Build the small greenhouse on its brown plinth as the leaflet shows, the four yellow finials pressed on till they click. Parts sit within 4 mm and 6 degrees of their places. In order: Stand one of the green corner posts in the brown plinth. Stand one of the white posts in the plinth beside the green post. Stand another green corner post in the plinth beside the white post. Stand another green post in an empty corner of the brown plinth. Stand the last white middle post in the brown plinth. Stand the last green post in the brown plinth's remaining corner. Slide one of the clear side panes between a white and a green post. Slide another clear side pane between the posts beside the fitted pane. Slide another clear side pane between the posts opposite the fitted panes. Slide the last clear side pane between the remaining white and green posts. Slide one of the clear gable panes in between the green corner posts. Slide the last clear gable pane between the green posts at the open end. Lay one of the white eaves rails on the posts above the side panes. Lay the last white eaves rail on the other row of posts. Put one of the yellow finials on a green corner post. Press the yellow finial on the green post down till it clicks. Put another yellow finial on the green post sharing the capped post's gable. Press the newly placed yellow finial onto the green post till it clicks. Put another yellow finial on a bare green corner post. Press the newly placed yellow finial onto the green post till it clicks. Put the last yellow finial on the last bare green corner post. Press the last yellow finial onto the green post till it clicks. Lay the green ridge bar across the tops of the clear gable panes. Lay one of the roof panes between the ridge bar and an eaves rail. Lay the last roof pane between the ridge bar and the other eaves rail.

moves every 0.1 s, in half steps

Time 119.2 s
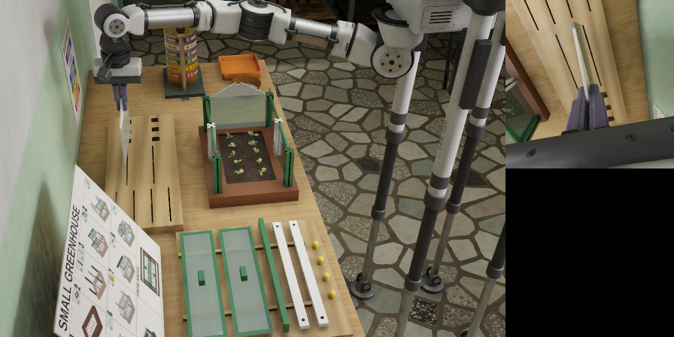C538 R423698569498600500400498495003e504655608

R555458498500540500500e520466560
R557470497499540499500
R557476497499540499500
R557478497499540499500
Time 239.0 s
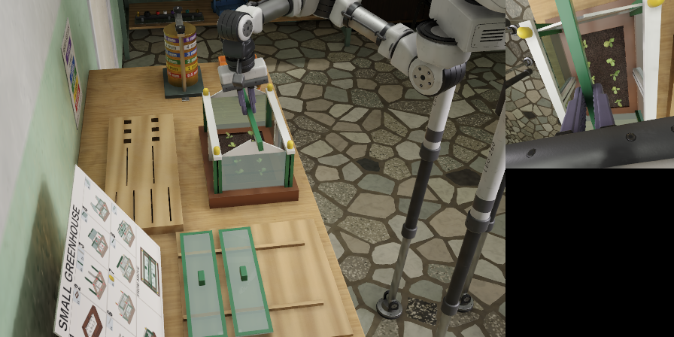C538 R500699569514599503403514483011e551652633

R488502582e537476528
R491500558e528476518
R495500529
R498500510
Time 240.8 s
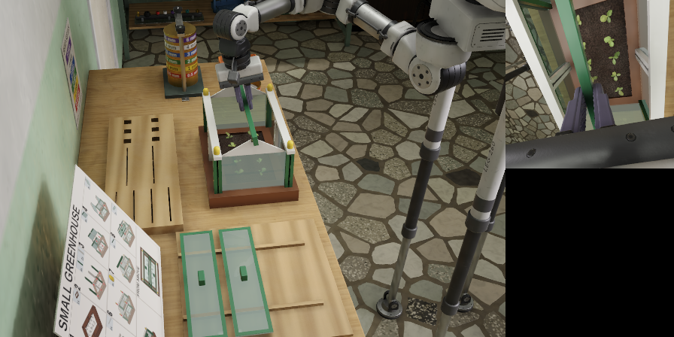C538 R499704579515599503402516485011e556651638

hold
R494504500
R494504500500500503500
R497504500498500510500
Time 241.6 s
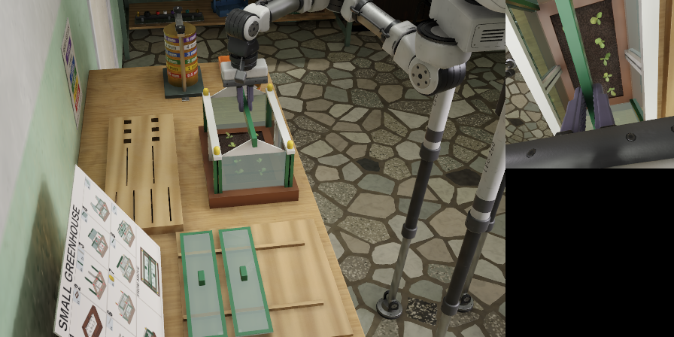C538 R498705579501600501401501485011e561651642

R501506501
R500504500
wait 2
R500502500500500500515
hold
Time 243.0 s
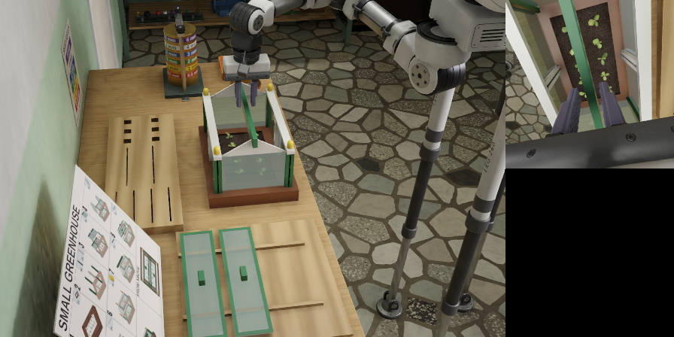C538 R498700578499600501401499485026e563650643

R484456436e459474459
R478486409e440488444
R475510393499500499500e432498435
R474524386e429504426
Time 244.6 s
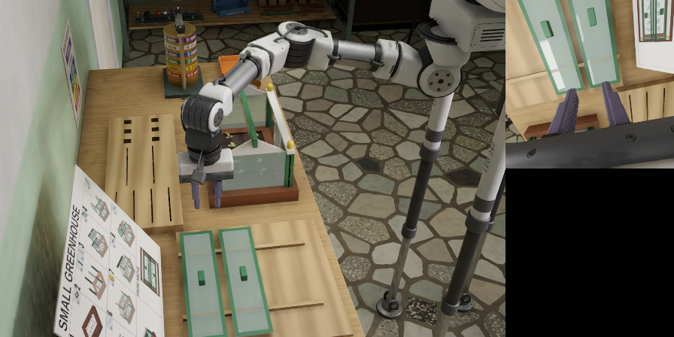C538 R478713489499600500401499485032e526656570

R476550400
R483576429
R487592460e506546454
R493584487
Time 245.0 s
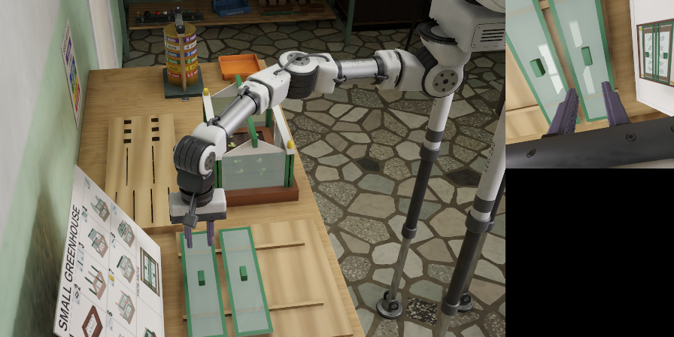C538 R475728476499600500401499485032e527665551

R497558497
R500530500
hold
hold
R499502499
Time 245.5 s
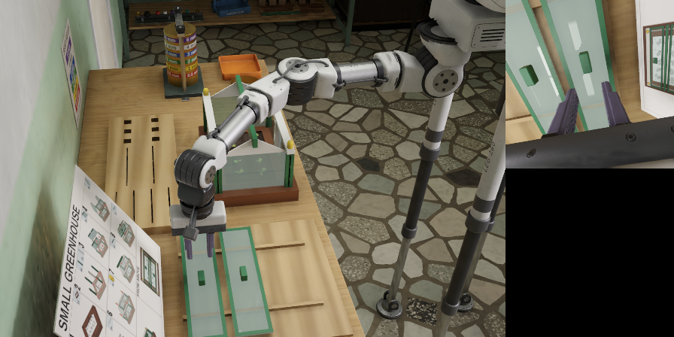C538 R475734476499600500401499485032e527669550

R502510487
R504522472
R507534463
R504544466
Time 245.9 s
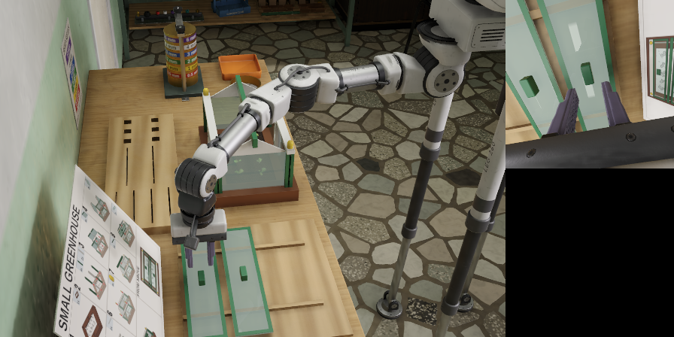C538 R475738472499600499401499485032e528672545

R502544479
R500538492
R500522500
R500508500
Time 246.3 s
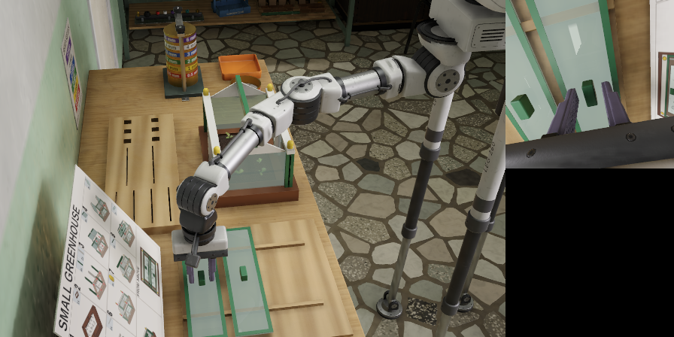C538 R475745469499600499401499485032e530677542

hold
R500500500500500500468
hold
hold
hold
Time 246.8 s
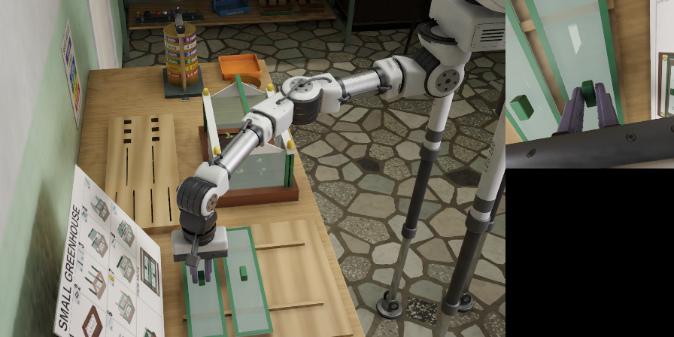C538 R475745469499600499401499485014e530677542

hold
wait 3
R500478500
R500452500e497470503
R500418500e498452507
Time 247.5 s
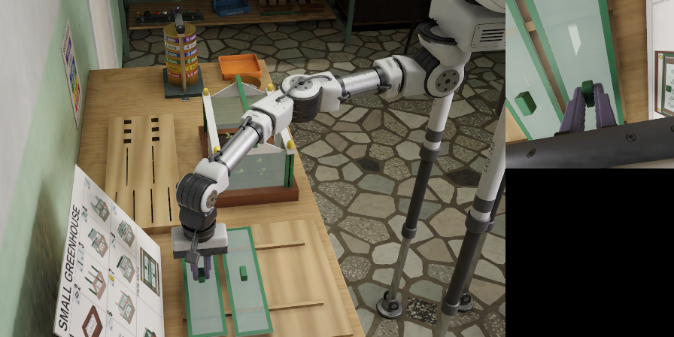C538 R475741469499600499401499485013e529674542

R501400501e498444504
R501390510501500499500e501444510
R502392523502500496500e501448521
R505404550502500493500e492452545
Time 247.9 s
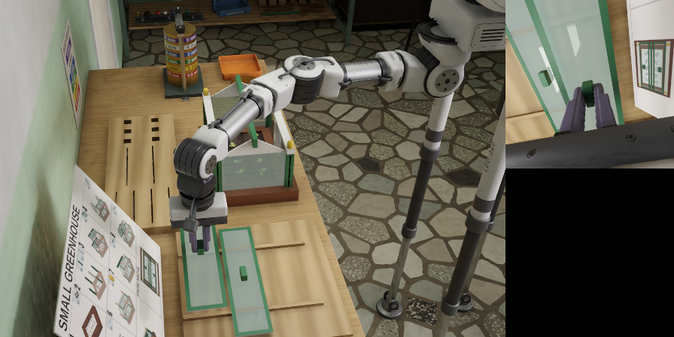C538 R476720471500600500401500485013e529663544

R508422574502500490500e487458569
R509444595502500487500e486468589
R511464607502498485500e486480591
R511474612502498482500e492486594
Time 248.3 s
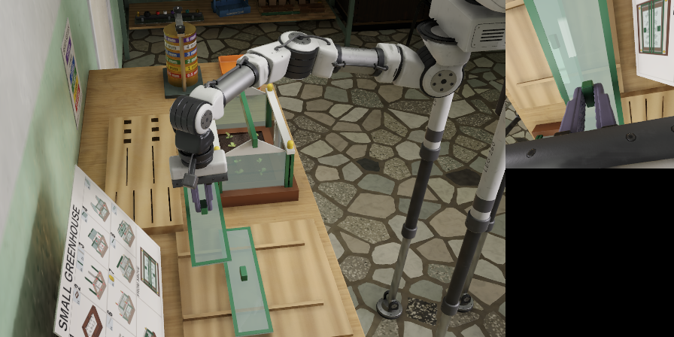C538 R477708488507600501401507484013e526656561

R512478614502500482500e495488589
R512478614504500483500e501490586
R514478612504500483500e505492582
R511478612504498483500e509496581
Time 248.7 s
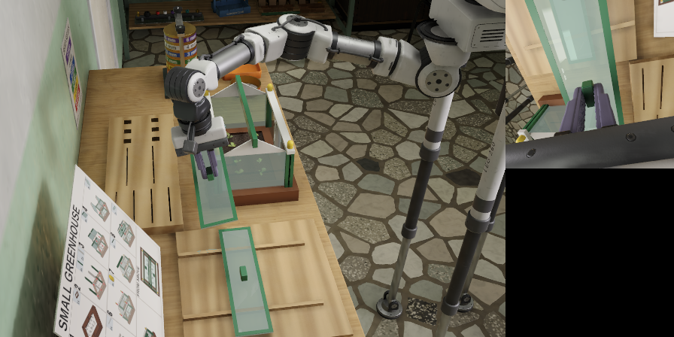C538 R480703511518598503403519484013e526654579

R511478612504500483500e512492576
R511478612502500485500e514488571
R512478614502500485500e520476569
R512478614504498483500e524470562
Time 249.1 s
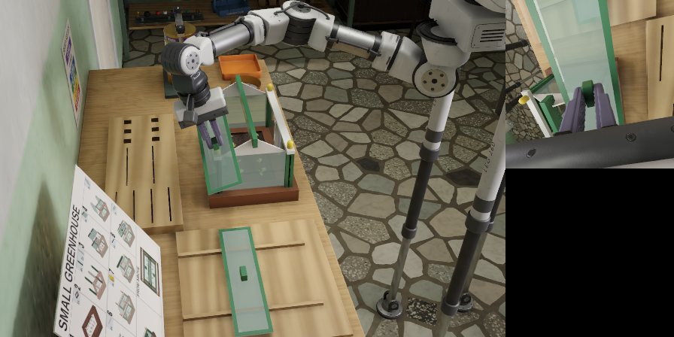C538 R482699534529596505406529484013e530651594

R511476612504498483500e525476556
R512476611504500483500e522488553
R511476612502500485500e526476549
R511478612502500485500e527474544
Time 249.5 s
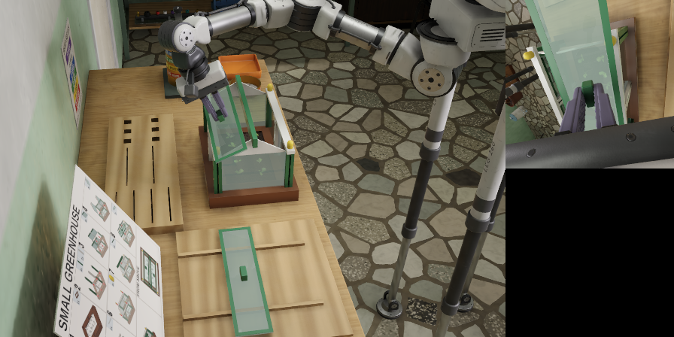C538 R484694556539592507410540484013e534647605

R511484609503498486500e525478539
R509510592503498486500e518502535
R507538572503500489500e510516529
R504554540e502524520
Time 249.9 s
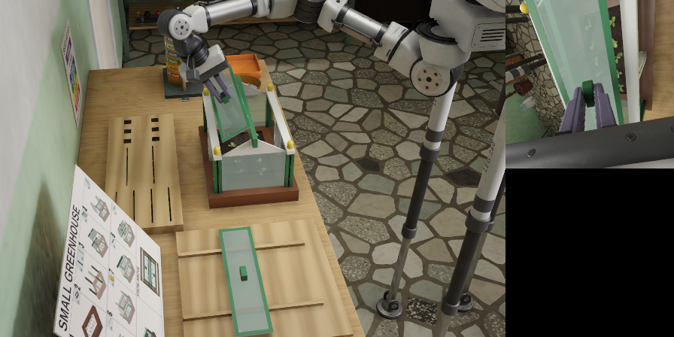C538 R486696575547588509414548484013e538646613

R501548516
R500528500
hold
hold
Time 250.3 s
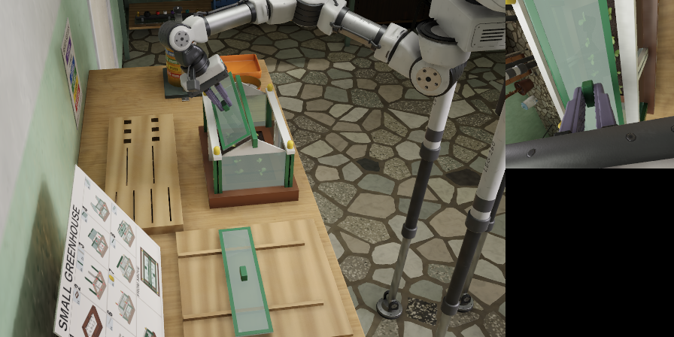C538 R486702578548587509414549485013e538649614

R501500499
hold
hold
R501510499500502500500e500500500
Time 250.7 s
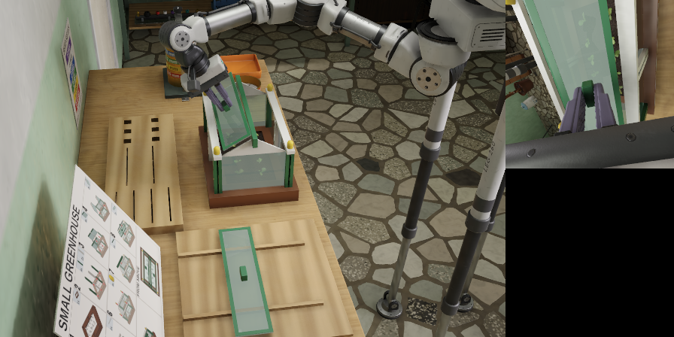C538 R486703577548587509414549485013e538649614

R503522500499504499500e501500501
R503528500e503496500
R500524500e501496499
R500516500
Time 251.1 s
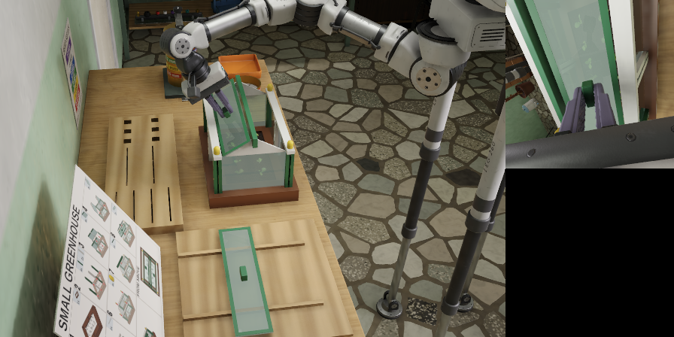C538 R487708577549587508414549486013e538649614

R499510499
hold
R497502500
hold
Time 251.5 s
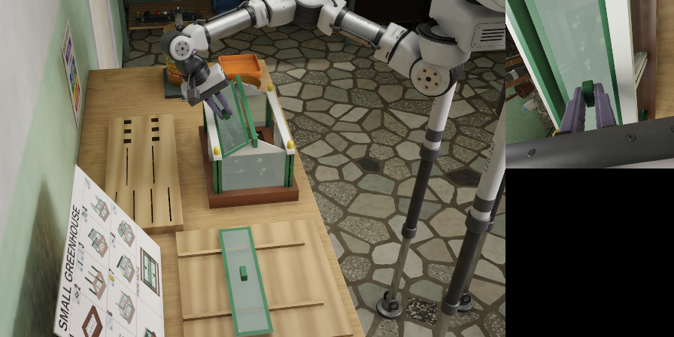C538 R486709577549587508414549486013e538649614

R497502500
hold
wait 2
R500500500500500500513
hold
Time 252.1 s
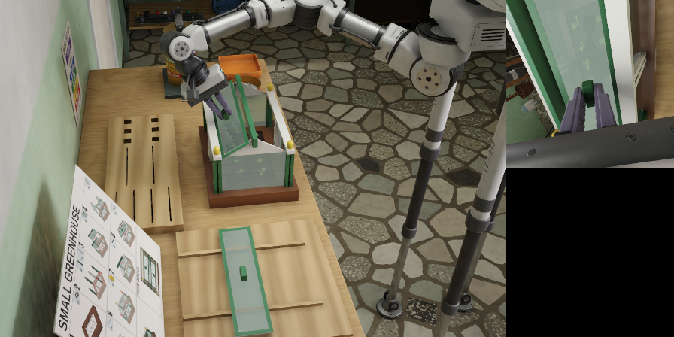C538 R486709577549587508414549486013e538649614

hold
hold
hold
hold
R496488498
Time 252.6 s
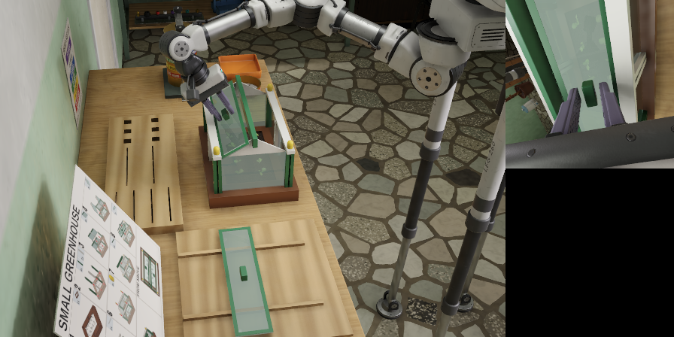C538 R486709577549587508414549486026e538649614

R487468498
R485442489500500503500
R492424477501500504500e504460478
R504434448500500508506e505458479
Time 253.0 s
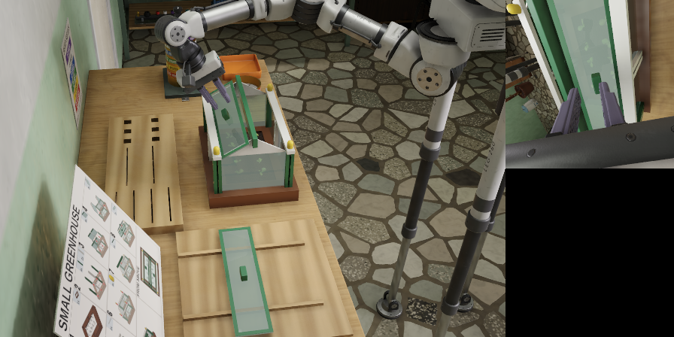C538 R484697574547588508413547486026e537645611

R512472416498500513500e501472480
R514508394498500515500e495488480
R515524386496500517500e491494476
R516528385496500517500e488496470
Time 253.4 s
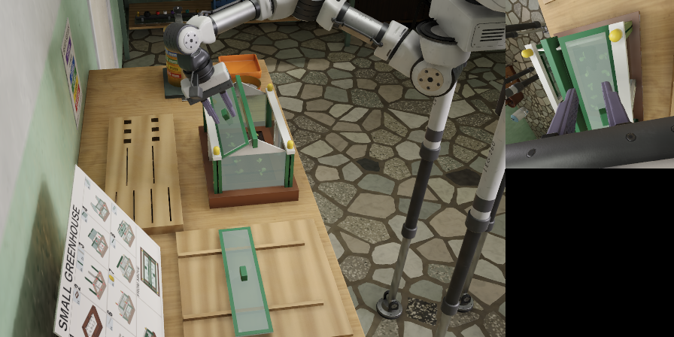C538 R487698553537593506408537485032e537641606

R517528386496500517500e487498466
R516528385496500517500e487496460
R515528386495500518500
R515528386496500517500e481516455
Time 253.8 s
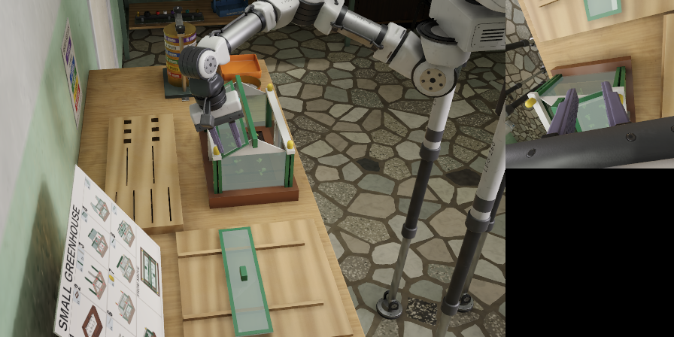C538 R490704530525597504405525485032e534641598

R516526387496500517500e477528451
R515526386498500518500e478524444
R513528387498500518500e484510436
R515526386495500518500e487504430
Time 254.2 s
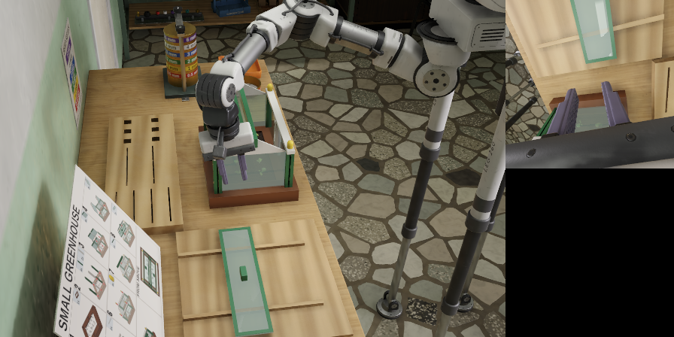C538 R494709507514599503402514484032e530645586

R516528387495500518500e490506427
R514534392496500520500e490510425
R511544394498500518500e493516422
R511562414498500515500e493526433
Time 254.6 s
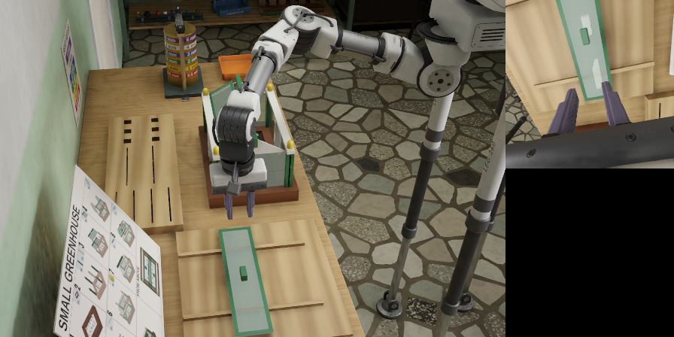C538 R496717485501600500401501484032e528647571

R508586444e492540453
R504588475e491542476
R500574492e493538493
R499546499e496524498
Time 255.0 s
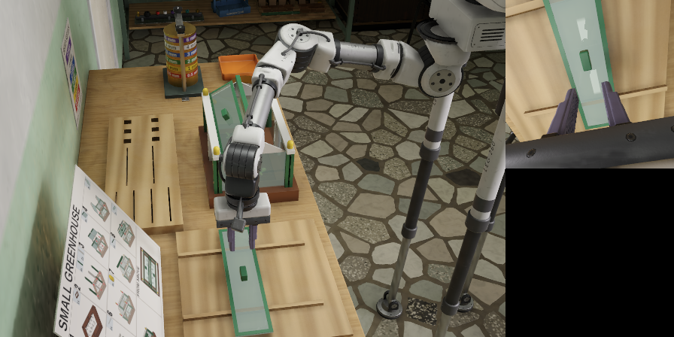C538 R497732480499600500401499484032e526655564

R500522500
hold
hold
hold
R502508487499502501500
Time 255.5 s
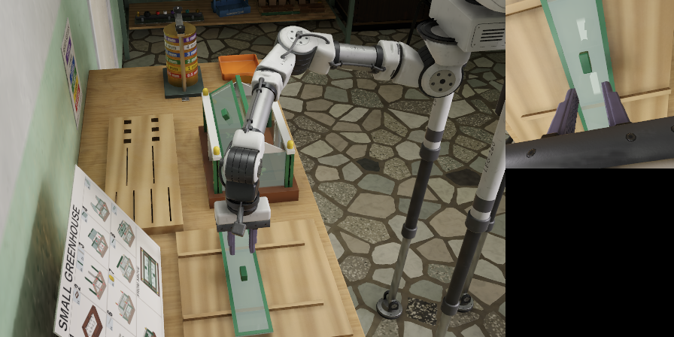C538 R497734479499600500401499484032e526656563

R504520472
R506536462
R504544466
R502544479e501524475
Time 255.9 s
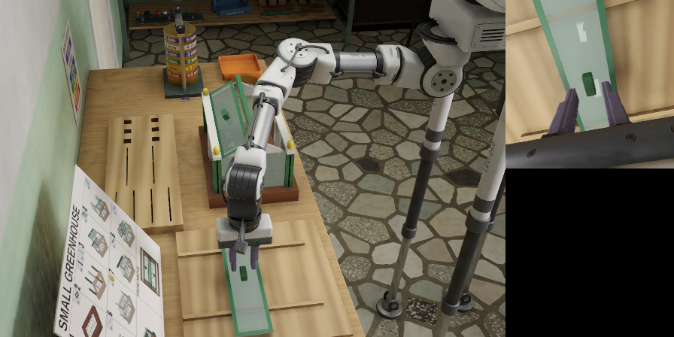C538 R498741473498600499401498485032e526661558

R500538492e501516486
R500522500
R500508500
R500500500
R500500500500500500468
hold
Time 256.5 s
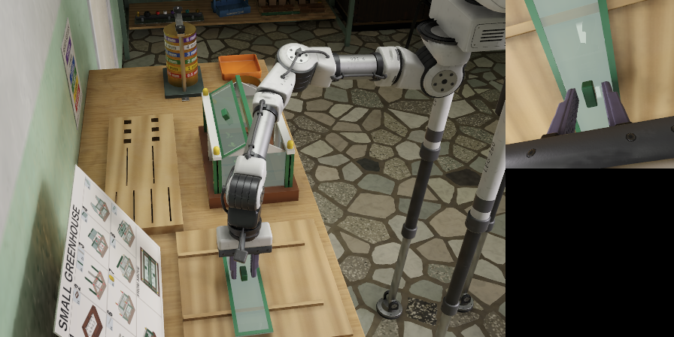C538 R498745472498600499401498485032e526663556

hold
hold
hold
hold
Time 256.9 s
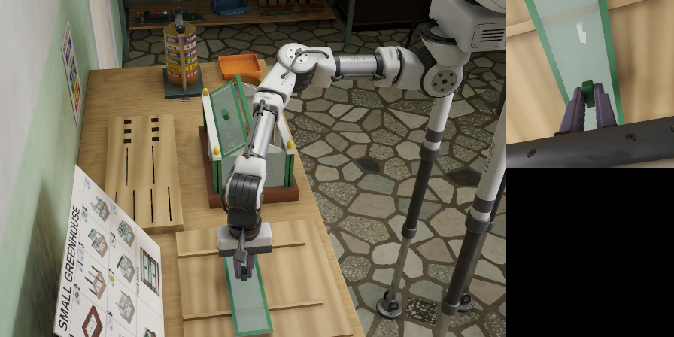C538 R498745472498600499401498485014e526663556

hold
hold
R500476500
R500450500
R500416500e505454509
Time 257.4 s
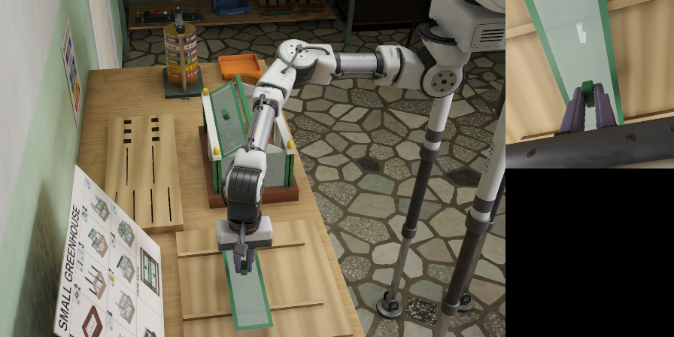C538 R498739472498600499401498485013e526661556

R500400500e507450507
R500386500e510444507
R501384501e511446506
R501384507e514442509
